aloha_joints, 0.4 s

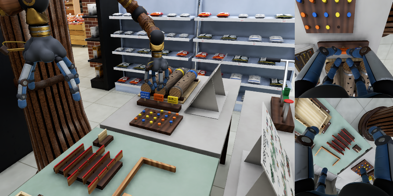R joints 91 60 -102 125 59 -97 -55, 474 -422 339, 0 0 -100, 0 100 0, 195, tips 0 -110 179, 109 0 179, 0 109 179, -109 0 179. L joints 63 48 -112 101 44 -82 97, 544 217 137, 0 0 -100, -68 -73 0, 28, tips 0 24 179, 24 0 178, 0 -24 179, -24 0 179. Torso joints 642. Base. Camera 1100 -882 621, -45 79 -41, 87 48 -2
[1.097, 0.840, -1.956, 1.768, 0.769, -1.426, 1.699, 0.14, 0.000, 0.024, 0.179, 0.024, 0.000, 0.178, 0.000, -0.024, 0.179, -0.024, 0.000, 0.179, 1.595, 1.055, -1.787, 2.179, 1.027, -1.700, -0.965, 1.00, 0.000, -0.110, 0.179, 0.109, 0.000, 0.179, 0.000, 0.109, 0.179, -0.109, 0.000, 0.179, 0.642, 0.000, 0.000, 0.000]

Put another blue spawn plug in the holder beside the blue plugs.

[0.925, 0.742, -1.922, 1.701, 0.692, -1.433, 1.812, 0.15, 0.000, 0.024, 0.179, 0.024, 0.000, 0.179, 0.000, -0.024, 0.179, -0.024, 0.000, 0.178, 1.596, 1.055, -1.787, 2.179, 1.028, -1.699, -0.966, 1.00, 0.000, -0.110, 0.179, 0.109, 0.000, 0.179, 0.000, 0.109, 0.179, -0.109, 0.000, 0.179, 0.642, 0.000, 0.000, 0.000]
